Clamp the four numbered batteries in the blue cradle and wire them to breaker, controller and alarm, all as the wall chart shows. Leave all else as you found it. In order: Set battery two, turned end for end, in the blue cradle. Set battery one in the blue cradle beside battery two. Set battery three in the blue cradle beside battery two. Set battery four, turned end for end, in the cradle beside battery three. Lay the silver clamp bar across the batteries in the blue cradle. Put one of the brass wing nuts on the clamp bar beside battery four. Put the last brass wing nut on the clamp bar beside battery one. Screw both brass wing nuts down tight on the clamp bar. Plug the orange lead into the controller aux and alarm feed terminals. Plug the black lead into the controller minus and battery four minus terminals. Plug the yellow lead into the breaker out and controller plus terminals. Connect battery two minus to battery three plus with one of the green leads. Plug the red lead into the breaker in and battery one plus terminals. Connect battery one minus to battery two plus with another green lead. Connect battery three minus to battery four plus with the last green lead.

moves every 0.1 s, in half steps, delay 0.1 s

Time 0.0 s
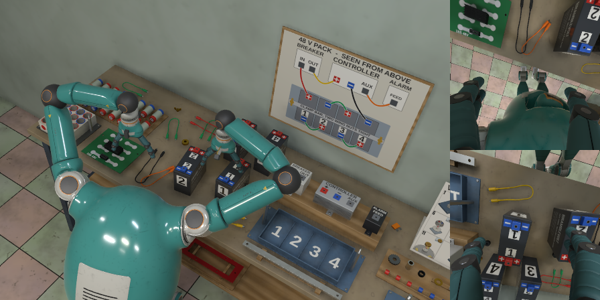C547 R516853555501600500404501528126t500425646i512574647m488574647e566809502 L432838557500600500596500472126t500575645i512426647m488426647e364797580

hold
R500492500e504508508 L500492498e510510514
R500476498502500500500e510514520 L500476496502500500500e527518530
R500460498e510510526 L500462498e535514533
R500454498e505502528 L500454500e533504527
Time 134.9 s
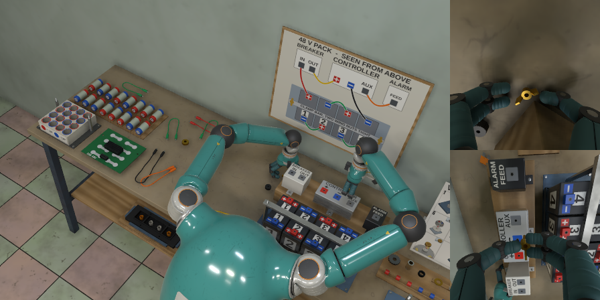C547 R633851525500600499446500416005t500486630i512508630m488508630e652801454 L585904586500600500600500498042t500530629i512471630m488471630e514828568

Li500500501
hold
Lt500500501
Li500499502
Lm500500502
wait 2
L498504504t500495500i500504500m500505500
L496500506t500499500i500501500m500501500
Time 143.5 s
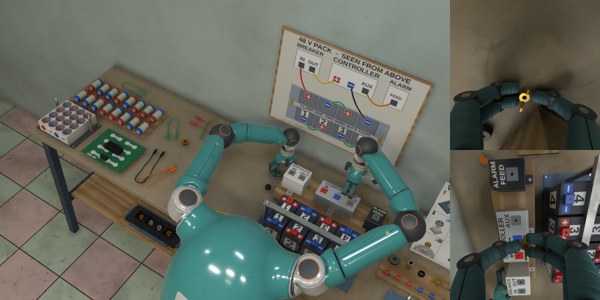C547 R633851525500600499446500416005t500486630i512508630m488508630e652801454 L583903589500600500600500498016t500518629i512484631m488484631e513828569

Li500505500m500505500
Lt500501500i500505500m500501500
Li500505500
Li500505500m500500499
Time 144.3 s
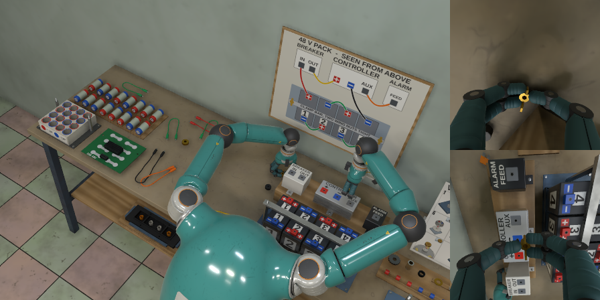C547 R633852525500600499446499416005t500486630i512508630m488508630e652801454 L583903589500600500600500498006t500513629i512493630m488488631e513828569

Lt500496499i500502499m500504499
Lt500496498m500505498
Lt500496498i500503499
Lt500495498m500506498
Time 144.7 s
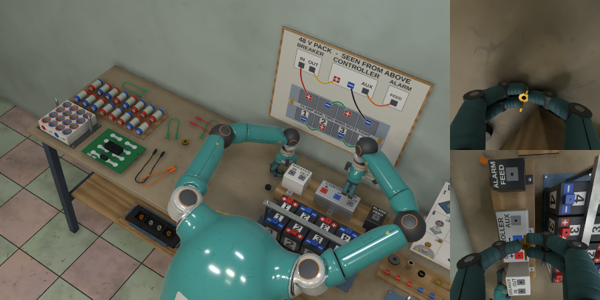C547 R633851525500600499446500416005t500486630i512508630m488508630e652801454 L583903589500600500600500498004t500512629i512493630m488488631e513828569

hold
Li500503498m500506497
hold
Lt500495497i500504498
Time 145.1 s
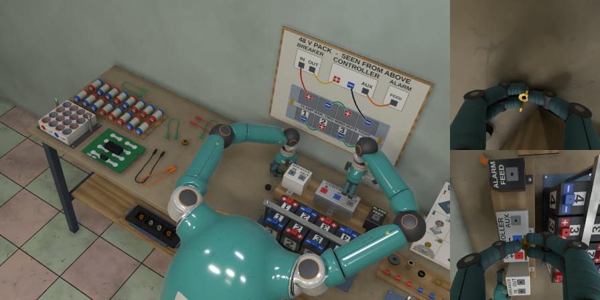C547 R633851525500600499446500416005t500486630i512508630m488508630e652801454 L584903589500600500600500498004t500512629i512494630m488489631e513828569

hold
R502502498500496500500t500507496i500495497m500494497 L498486500t500492495i500506497m500509495
R504506492500486500500t500508495i500494497m500493496 L496460498t500490494i500507496m500511494
R506508488500480498500t500509495i500493497m500492496 L490440490496488500500t500489493i500507496
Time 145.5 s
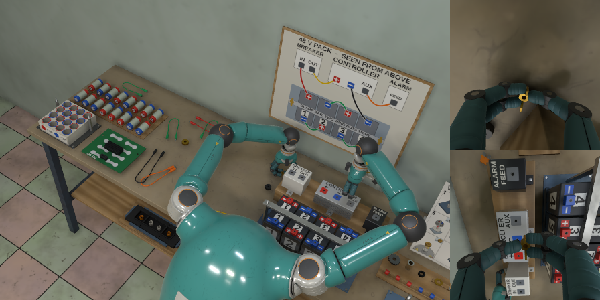C547 R633852525500600499448499414005t500486629i512508630m488508630e652801454 L583901589500600500600500498003t500512629i512495630m488489631e513828569

R508508488500478498500 L478434478488470502500t500488493i500507496m500512494
R508508488500478500500 L463430469484454504500i500507496
R506508488500478500500 L455422459486444506500
R506508488500478500500 L449416453492438506500t500488492i500508496m500512493
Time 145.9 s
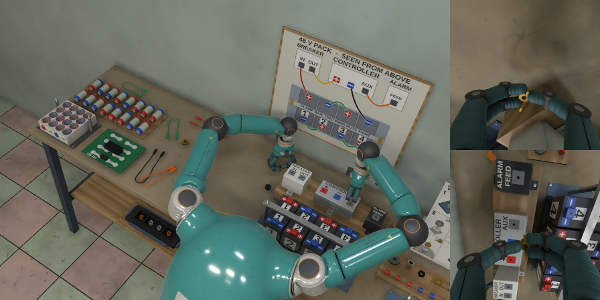C547 R634854522501600499463500407004t500487629i512508630m488508630e654802451 L577886583500600492597502524003t500512629i512495629m488489631e507820570

R508508488500478500500 L447414451498436506500
R508510488500478500500 L447416451504438506500e442434491
R508510488500478500500 L449418453508438506500e442434483
R508510486500478502500 L457430459512444504500e452442481
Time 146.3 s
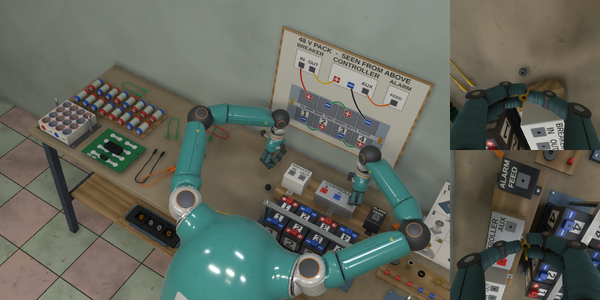C547 R636856519501600500480500402004t500487629i512508630m488508630e655804448 L566867572500600493575505565003t500512629i512495630m488489631e493807569

R508512486500478502500 L465450467512456502500e464456483
R506502492502484500500 L480464480508472500500
R502504496 L492488492
L500500500500498502500
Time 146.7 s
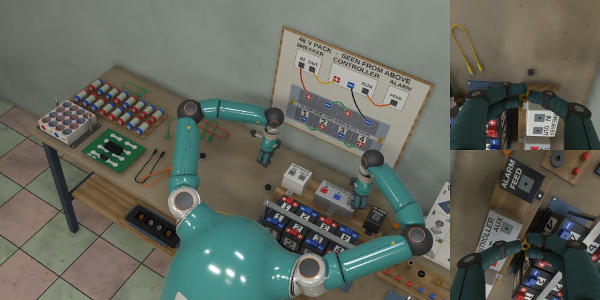C547 R637857517500600500493500400004t500487629i512508630m488508630e656805445 L559858566500600500554500584003t500512629i512495630m488489631e485797566

hold
L500500500500500500500
hold
hold
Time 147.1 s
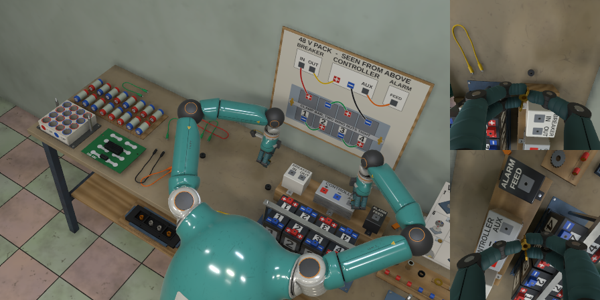C547 R637858517500600500493500400004t500487629i512508630m488508630e656805445 L559858566500600500554500584003t500512629i512495629m488489631e485796565

B497498500
B488492500
L500498498 B475485499
B462478499
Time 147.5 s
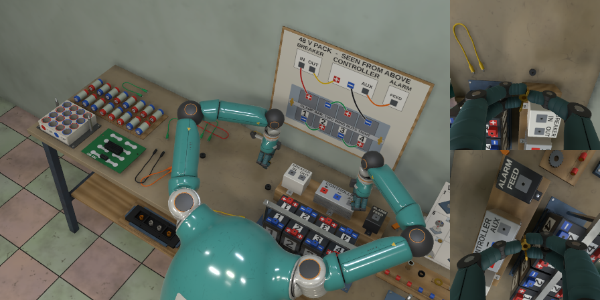C547 R637858514500600500493500400004t500487629i512508630m488508630e656805443 L559858564500600499554501584003t500512629i512495629m488489631e485797563

B454472499
L500496494 B451470499
B453471499
Rt500508496i500493496 B458475499
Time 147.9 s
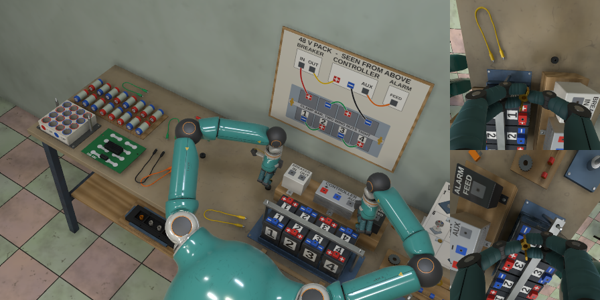C547 R637857489500600500492500400004t500487629i512508630m488508630e656805420 L559857539500600500554500584003t500512629i512495629m488489631e485797541

B467480499
B479487499
B491495500
hold
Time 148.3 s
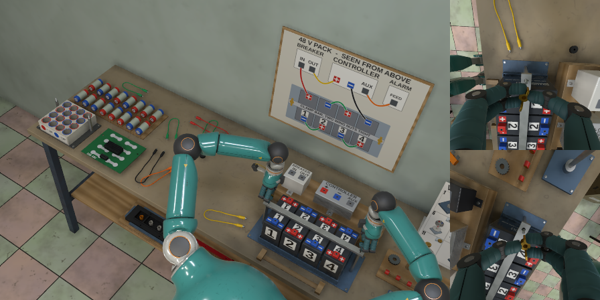C547 R636857473500600501492501400004t500487629i512508630m488508630e655805402 L559857523500600501554500584003t500512629i512495629m488489631e484796524

hold
Li500507496m500513492
hold
hold
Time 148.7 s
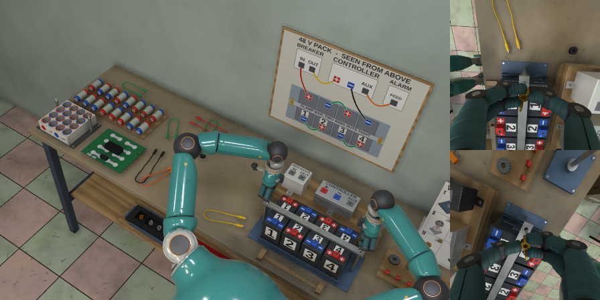C547 R636858474500600500492500400004t500487629i512508630m488508630e655805402 L559858525500600500554500584003t500512629i512495629m488489631e484797524

hold
hold
R504526498494500510500 L496518502496500490500
R508548494490500518500 L492534502492500482500
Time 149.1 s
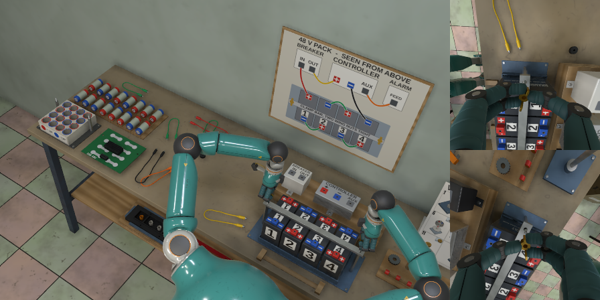C547 R636858474500600500492500400004t500487629i512508630m488508630e655805402 L559858524501600500554500584003t500512629i512495629m488489631e484797524

R506538498492500514500 L492526502494500486500
hold
hold
hold
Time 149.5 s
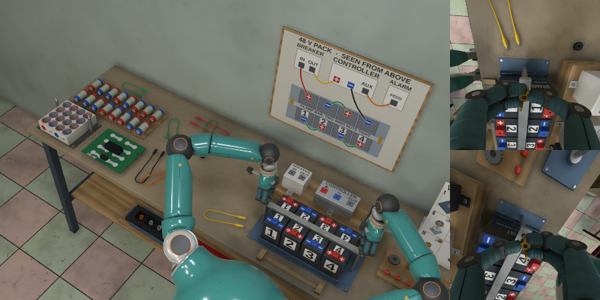C547 R637864473491599495492494400004t500487629i512508630m488508630e656809403 L558862525509600496554498584003t500512629i512495629m488489631e478800525

L500502500
hold
hold
hold
R500502500 L502502502498500500500i500506497
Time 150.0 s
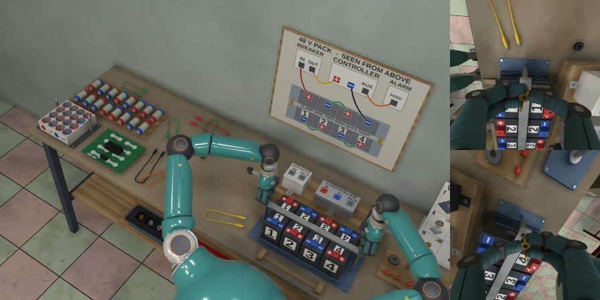C547 R637864473491600495492494400004t500487629i512508630m488508630e656809403 L558862524509600496554498584003t500512629i512495629m488489631e478800525

R500506502502498500500 L502506504496500500500
R500508504 L502510504496500500500
R498506502 L502510502
R498506502 L502508500498500500500
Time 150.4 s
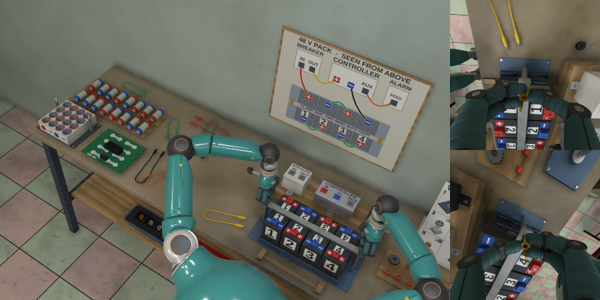C547 R637865474491600496493495400004t500487629i512508630m488508630e656809403 L558864525509599494554500584003t500512629i512495630m488489631e479801526

R496506500 L504506498
R496504500 L504504498
R498504500 L502504498
R500508500 L500508500
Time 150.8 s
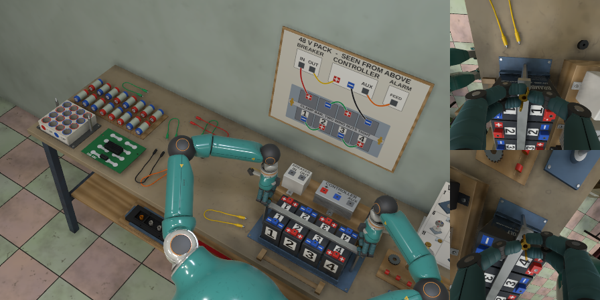C547 R636866474491600496493495400004t500487629i512508630m488508630e656810403 L559865525509599493554501584003t500512629i512495630m488489631e479802526

R500510500 L500512500
R502512500 L500510500
R502512500 L500510500
R500512500 L500512500
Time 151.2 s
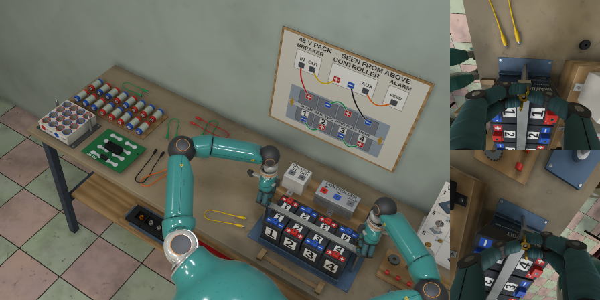C547 R636869474491600496493495400004t500487629i512507630m488508630e657810403 L559867525509599493554501584003t500512629i512495630m488489631e479802526

R500508500 L500510500
Rt500509496i500492495m500491495
Rt500510495i500491494m500490495
R502500502t500512494i500490493m500489494 L502500502500500500500
Ri500490494
hold
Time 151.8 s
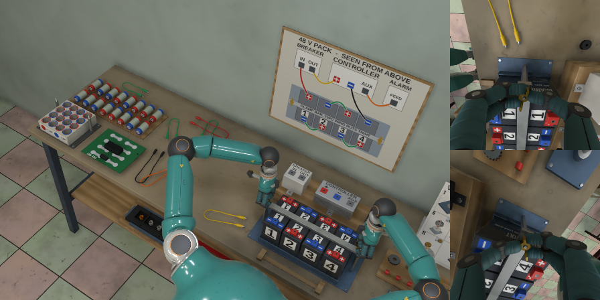C547 R636869474491600496493495400004t500487629i512507630m488508630e657811403 L559868525509599494554500584003t500512629i512495629m488489631e479803526

Rt500511494
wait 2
R502502500500546498500t500510495i500491494m500490495 L502502500502546502500t500489493i500505498m500512493
R502502500502594496500t500509496i500492495m500491495 L504502500504594504500t500490494i500504499
R504502500500610496500t500508496 L504502500504610504500t500491494m500511494
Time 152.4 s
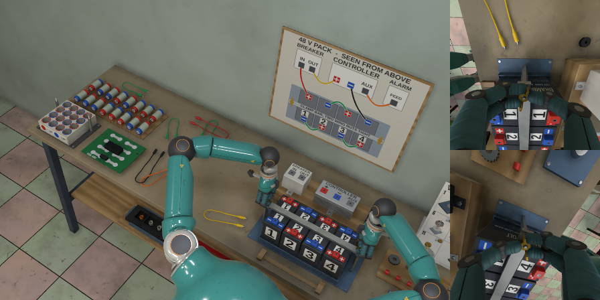C547 R636869474492600497480496402004t500487629i512507630m488508630e657811403 L559868525508599493565500576003t500512629i512495630m488489631e480804527

R504504500498610496500i500493495e498486490 L506502500504610502500t500491495i500504499m500510494e522512502
R504504500498612496500m500492496 L504502498504612502500t500492495
R504502500498612496500t500507497i500494496 L504502498504612500500
R504502500496612496500 L504502496504612498500i500504498e510508504
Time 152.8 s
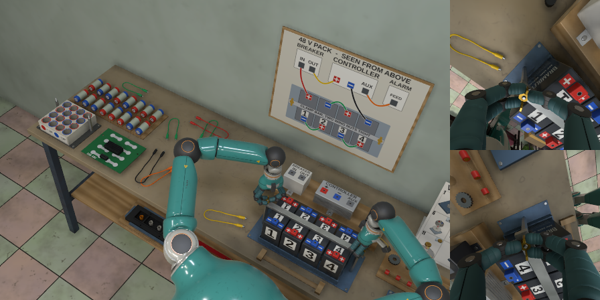C547 R636869474496600503414498449004t500487629i512507630m488509630e656808400 L559868525500600494600500503003t500512629i512494630m488489631e485806528

R504504500494612498500 L504502496506612498500
R504504498494612500500e494488508 L502502496506612496500m500509495
R504502498494604500500 L502502496504604496500
R504502498496566500500 L502502496502564498500t500493496
